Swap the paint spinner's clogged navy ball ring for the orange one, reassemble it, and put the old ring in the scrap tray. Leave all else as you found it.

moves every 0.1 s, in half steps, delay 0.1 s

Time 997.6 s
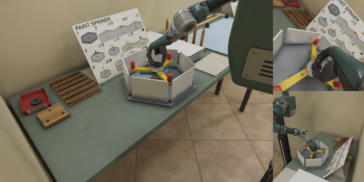C538 R519608442500600499418501558028t515526624i524567625m507569625r490543556l478542551e612521438

R500498503503612497500
R500498503503616497500i498489497m499489496e408544516
R503498503502616496500
R503498503502616496500
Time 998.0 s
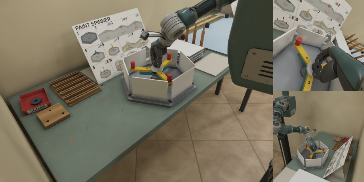C538 R519607442499600499482501598028t514525624i524567625m506568625r490543556l478542551e597529442

R504498502502616496500e415538498
R504498502502616496500
R503498500502614496500
R504498499500582497500
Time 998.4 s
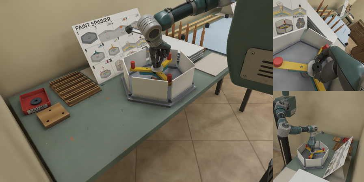C538 R518607443499600500560501580028t513525624i524566625m506568625r490543556l478542551e580537441

R503498497500538497500
Rt505526492
hold
Rt505524493i499490497m500490497
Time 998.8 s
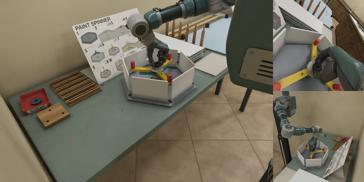C538 R519607443500600500585500553027t512525624i523566625m506569625r490543556l478542551e575541440

Rt501511498i499496499m500495499
R503498497501494499500t499500500i499500500m500501500
R503498497501488499500t499499500i500501500
R503498497500480500500t499499500i500502500m500502500e504488504
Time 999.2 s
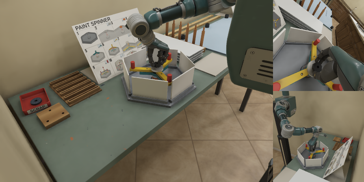C538 R519607443500600500584500554030t513524625i523567625m505569625r490543556l478542551e575541440

R500500497500454500500t499499500i500502500m500502500
R500498497500420500500t499497499i500504500m500504500
R502498496501398501500t501495499i500506500m500504500r500498504l501498502
R502498496501392501500t502497500r500499504l501497503e572460509
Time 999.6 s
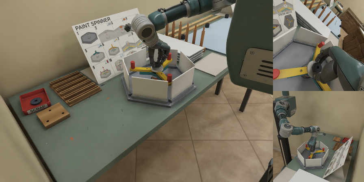C538 R519607443501600500563500578035t512521624i523570625m506572625r490543556l478542551e579537441

R502498496501390501500m501502500r500498507l500498505
R499498496501390501500
R499496496500392503500t501501500r500500503
R502496496500392503500r500500502l501500502
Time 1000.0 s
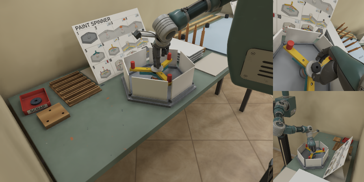C538 R519607443501600501490499599042t514518624i523575625m506575625r490540563l478539556e595530442

R500496497500390503500r500500502
R500498497500392503500l501500502
R499498499500408503500r500500501l500500502e544464488
R500496500500428503500r500500501
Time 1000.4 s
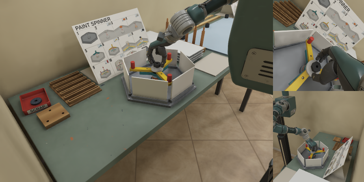C538 R519608443501600500423501564042t515518624i523575625m506576625r490541565l479539558e611522439

R499496501500442503500
R500498500500446503500
R500498500501448501500
R500498500501452501500
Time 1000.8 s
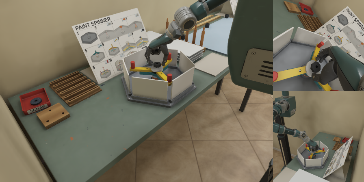C538 R519607443500600500403500523042t515519624i523575625m506576625r490541566l479539560e614518438

R500498497501452501500
R500500497501452501500
R500500497501450499500
R499500496501442499500
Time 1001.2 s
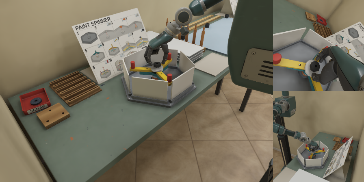C538 R519607443500600500401500488042t515519624i523575625m506576625r490541566l479539560e612518439

R499498493501430501500
R499498493500420503500
R500498494499408501500
R500498497500398500500
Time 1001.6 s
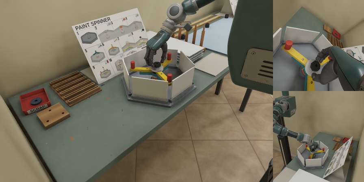C538 R519607443500600500417500444042t515519624i523575625m506576625r490541566l479539560e606520441

R500498497501392501500
R499500496501390501500
R502500496501390499500
R502500496503390500500e405512504
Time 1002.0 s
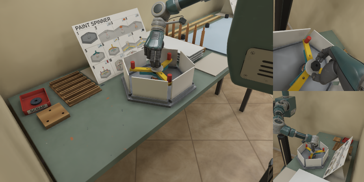C538 R519607443499600499477499403042t515519624i523575625m506576625r490541566l479539560e590526443

R501500499503390500500
R501500499503390500500e421494498
R501500499504390499500
R501500499503390500500e444488496
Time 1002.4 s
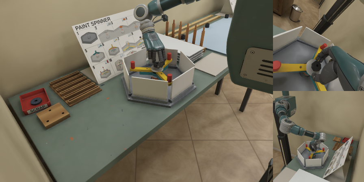C538 R519607443499600498551499414042t515519624i523575625m506576625r490541566l479539560e573527444

R503500497503390500500
R501498499503402500500
R501498499503442500500e483490500
hold
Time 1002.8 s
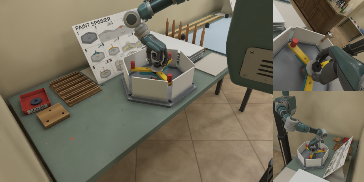C538 R519607443500600499596500472042t515519624i523575625m506576625r490541566l479539560e565525443

hold
R500500497
hold
hold
R502500496
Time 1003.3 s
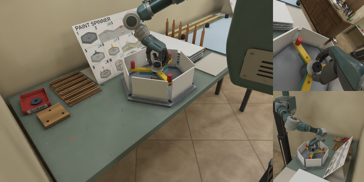C538 R519607443500600499598500481042t515519624i523575625m506576625r490541566l479539560e564523443

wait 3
Rt500504500i500496500m500496500
R500498497500502500500t500505500i500495500m500495500
R500498497500504500500m500495500
R500498497500504500500t500504500i500495500m500495500
R500498497500506500500t500504500i500495500m500499500
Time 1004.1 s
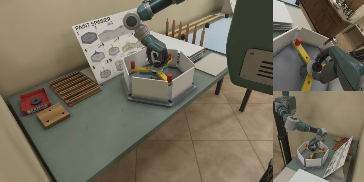C538 R519607443500600499598500479033t515523624i523570625m506571626r490541566l479539560e564524443

R500498497500510500500t500499500i500495500
R500500497500522500500t501508498i500497499m500494498r500500499l500500499
R500500497500538500500t502516496i499494498m499490497r500500497l501500497
R500498497500570500500i499494498
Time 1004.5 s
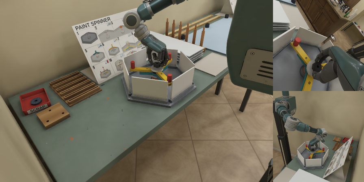C538 R519607443500600499596499471031t514524624i524568626m507570626r490541566l479539559e565524443

R500498497501598499500t502517496i499492498m500491497r500500497l501501497e532508502
R500498497500612500500t502516496m500491497r500500497
R499498499500614500500r500500497l500500498
R499498499500614500500t502518495i498490497m499489496r500500497l500500498e574502502
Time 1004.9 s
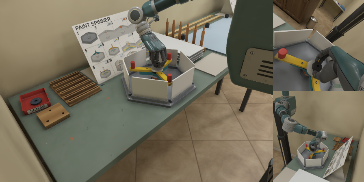C538 R519608443500600500561499421028t515526624i524568625m506570625r490540562l479540556e571526444

R499496499500614500500t503520494i498489497m499488496r500500497l500500498
R497496500500616500500t503522493i498487496m500487495l500501498e591486497
R497496500500616503500r500501498l500501498
R497496500501616501500
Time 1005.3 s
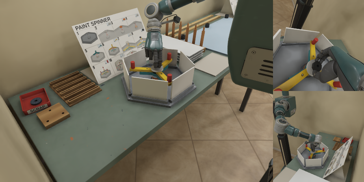C538 R519608443501600499485500401027t516527624i524569625m506569625r490540559l479540553e587525444

R497496500501612501500t501522493r499501498l500501499
R497494500501600501500
R497496500501588501500
R496496501501578501500t500522493m499488496r500502499
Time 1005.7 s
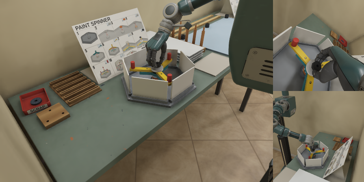C538 R519608442501600500420500441027t517526624i525568625m507569625r490541556l478541551e605522441

R496494501501566501500
R497494500503554503500
R497494500503548503500
R497494500501546501500
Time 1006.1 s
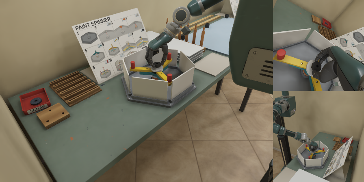C538 R519608442500600499401500485027t517526624i525568625m506568625r490543556l478542551e612519439

R497496500500546500500
R496496498501548499500
R497496500503550500500
R497496500503550500500t499523492m500490496
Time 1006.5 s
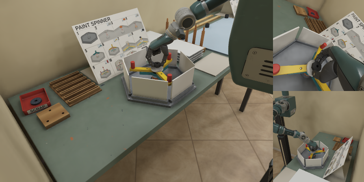C538 R519608442500600499402501519027t517526624i525568625m506568625r490543556l478542551e614519438

R497496500503552500500
R497496500501568499500e477512508
R499496501501588499500
R499496501503604497500
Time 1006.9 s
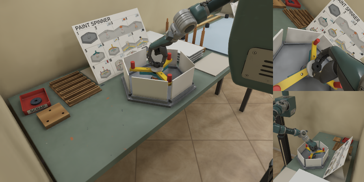C538 R519608442500600499418501557027t515525624i524567625m507568625r490543556l478542551e612521438

R499498501503612497500e422540519
R499498501503614497500
R501498501503616497500
R501498501502616496500e407544503
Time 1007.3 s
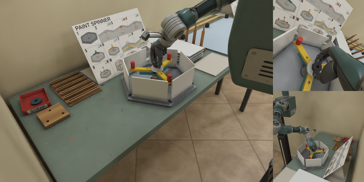C538 R519608442499600499480501598027t513524624i524566625m507567624r490543556l478542551e597529442

R501498501502616496500t504526492i498491497m500491497
R501498501502616496500
R501498499500616497500e435534490
R501498499500586497500
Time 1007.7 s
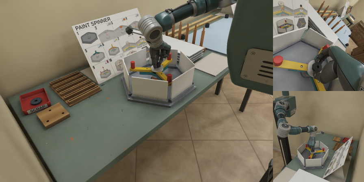C538 R519608443499600500558500581027t512524624i524566624m507568625r490543556l478542551e580538441

R501496499500542497500
Rt506525493m499490497
hold
Rt506524493
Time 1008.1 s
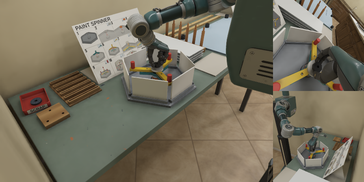C538 R519608443500600499585500553028t512525624i524566624m507568625r490543556l478542551e575540440

R501498499501498499500t502512498i499495499m500495499
R501498499501494499500t499500500i500499500m501500500
R501498499501488499500t499499500i500501500m501501500
R501498499500482500500t499499500i500501500m500502500
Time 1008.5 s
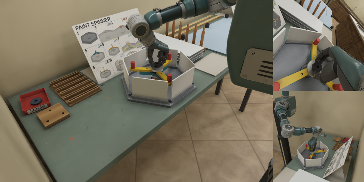C538 R519608443500600500584500554029t513523624i524567625m506568625r490543556l478542551e575540440

R500498497500458500500t499499500i500502500m500503500
R500498497501422501500t499498499i500503500m500504500
R502498496501398501500t501496499i500505500m500504500r500499502l500499503
R502498496501392501500t502497500i500505500m500503500r500498506e568462508
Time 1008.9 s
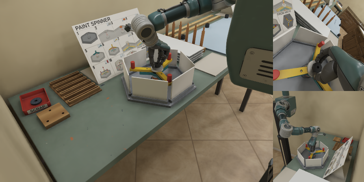C538 R519608443500600500564500577035t512521624i524569625m507572625r490543556l478542551e579538441

R500498494501392501500r500499504l501497504
R499498496501392501500i500502501r500497504l501499504
R499498496501390501500r500498504l501499504
R502498496500390503500i500501500l500501503
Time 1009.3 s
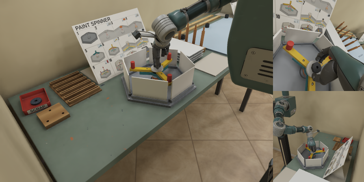C538 R519608443501600500492500600042t514518624i524574625m507575625r490541561l479539556e594531442

R502496496500392503500r500500502l500500502
R500496497500392503500r500500502
R499496499500404503500r500501501e544462488
R500496500500426503500r500501501
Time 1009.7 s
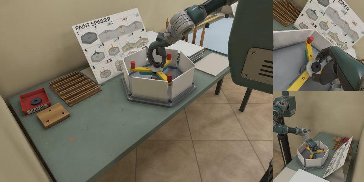C538 R519608442501600501424500565042t514518624i524575625m507575625r490539565l478539559e610522439

R500496500500442503500
R501500499500446503500
R500498500501448501500
R500498500501452501500
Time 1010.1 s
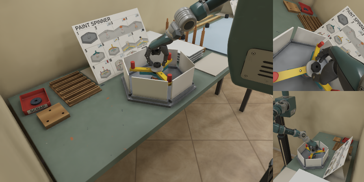C538 R519608442500600500403500523042t514518624i524575625m507575625r490540566l479539559e614518438

R499498499501452501500
R499500499501452501500
R500500497501450499500
R500500494501442499500
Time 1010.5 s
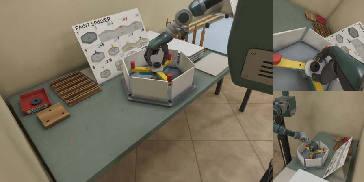C538 R519608443499600500401500489042t514518624i524575625m507575625r490540566l479539559e612518439

R500498494500432500500
R500496494499422501500
R499498496499410501500
R499500496501398501500
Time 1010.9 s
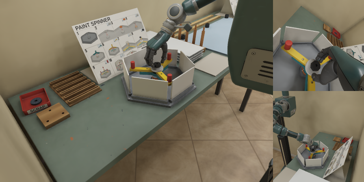C538 R519608443500600500416500446042t514518624i524575625m507575625r490540566l479539559e606520441

R499500496501392501500
R500498494501390501500
R502498496500390500500
R502500496501390499500e407512503
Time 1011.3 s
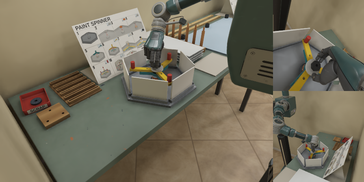C538 R519608443499600499475499403042t514518624i524575625m507575625r490540566l479539559e591526443

R501500499503390500500
R501500499503390500500e421494498
R501500499503390500500
R501500499504390499500e441486496
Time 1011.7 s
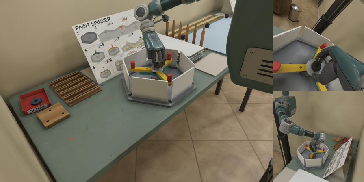C538 R519608443499600498550499413042t514518624i524575625m507575625r490540566l479539559e574527444

R503500497503390500500
R501498499503400500500
R501498499503438500500
hold
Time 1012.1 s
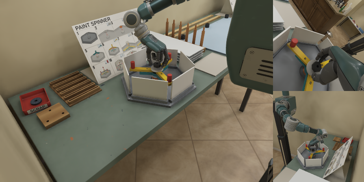C538 R519607443500600499596499471042t514518624i524575625m507575625r490540566l479539559e565525443

R500500497
R500500497500500500500
hold
hold
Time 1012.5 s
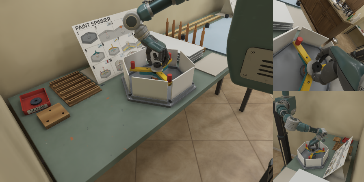C538 R519607443500600499598499481042t514518624i524575625m507575625r490540566l479539559e564524443

Rt501503500i500497500m500497500
R500498497500504500500t501505500i500496500m500495500
Ri500496500m500495500
R500500497500504500500t500504500i500496500m500495500
R500500497501506501500t500504500i500496500m499500500
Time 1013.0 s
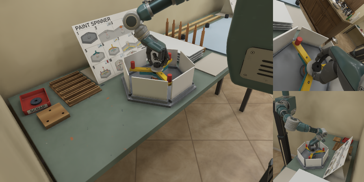C538 R519607443501600499598499480034t515522624i524571625m507571625r490540566l479539559e564524443

R500498497501512501500i500496500m500501500
R500498497500522500500t500499500i500499500
R500498497500538500500t501510498i499496499m500493498r500500499l500500499e501498501
R500500497500570500500t502520494i498491497m499488496r500500497l501500497
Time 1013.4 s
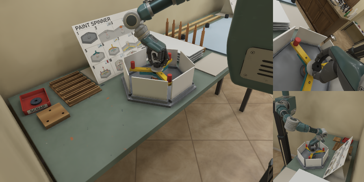C538 R519607443500600499596500471032t515524624i524569625m506572626r490540566l479539559e565525443

R500498497500598500500t501513497i499494499m500492498
R500498497499612499500t501513496i499492498m500490497r500500497l501501497
R499496496499614499500t501516496i499491498m500489497r500500497e561504503
R499496496500614500500t501518495i498490497m499488496r500500497l500500498
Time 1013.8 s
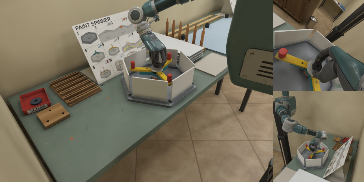C538 R519608443500600499561499421027t515527624i524568625m507570625r490540563l479539556e571526444

R497496497500614500500r500500497l500500498
R497496497500616500500t501520493i498489497m499487495l500500498e591488497
R496496498501616501500t501523492i498487496m499485494r500501497l500501498
R494496500501614501500t501526491i498486496m499484494l500501498
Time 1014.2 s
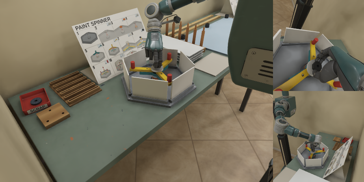C538 R520608443501600499484499401026t516527624i524568625m506570625r490540559l479540553e588526444

R496494501501612501500
R496494501501602501500t500526490m500485494r499501499l500501499
R494496503503588503500
R496496504503578503500
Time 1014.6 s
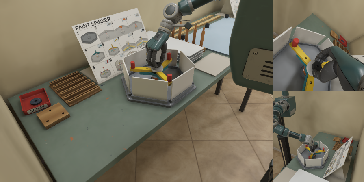C538 R520608442501600499419500441026t517527624i524567625m506569625r490541557l478541551e605522441

R496494504501564501500r500502499
R494494503501554501500
R494494503501548501500
R494494503503546500500
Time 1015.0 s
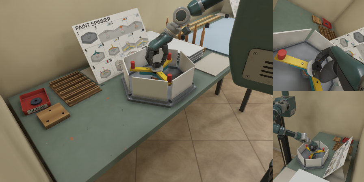C538 R520608442501600499401500485026t517527624i525567625m507569625r490543556l478542551e612519439

R496494501503546500500
R497494503503548500500
R497496503503550500500
R497496503503550500500
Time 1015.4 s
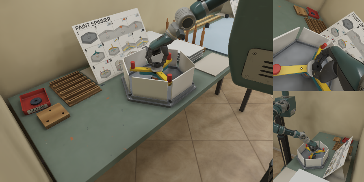C538 R519608442500600499402501519026t516527624i524566625m507568625r490543556l478542551e614519438

R497496503503552500500
R498496504504568499500e480510508
R498496504503590497500t500528490m499487495
R498496504503604497500
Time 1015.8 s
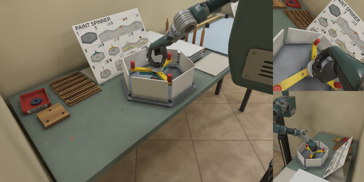C538 R519608442500600499417501556026t515526624i524566625m507568625r490543556l478542551e612521438

R500498503503612497500
R501498504503616497500e410544516
R503498506502616496500
R504498504503616494500
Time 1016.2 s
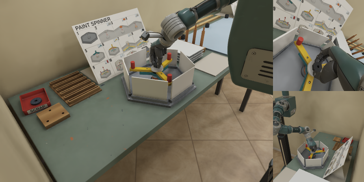C538 R518608442499600499480501598026t514526624i524565625m506568625r490543556l478542551e598529442

R504498502503616494500e412540498
R504498502502616496500
R506498500499616496500
R506498497499588496500t505529490i498490497
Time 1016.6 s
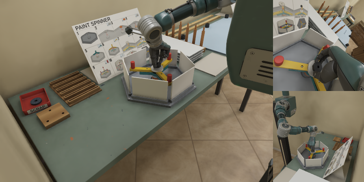C538 R518608443499600500558501582025t512526624i524565624m506568625r490543556l478542551e580537441

R504498496502542496500
hold
R504498496501500499500
R502498496500500500500
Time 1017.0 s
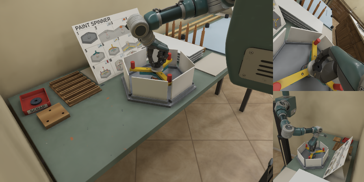C538 R518608443500600500585500553026t513526624i524565625m506568625r490543556l478542551e575541440

hold
hold
hold
hold
R503498497501496499500t502516495i499494498m500492497
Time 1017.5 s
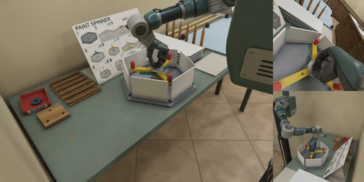C538 R518608443500600500585500552026t513526624i524565625m506568625r490543556l478542551e575541440

R503498497500492497500t500502500i500499500m500499500
R503498497500484497500t500499500i500501500m500501500
R503498497500474500500t500499500i500502500m500502500
R503498497501440501500t499499500i500502500m500502500
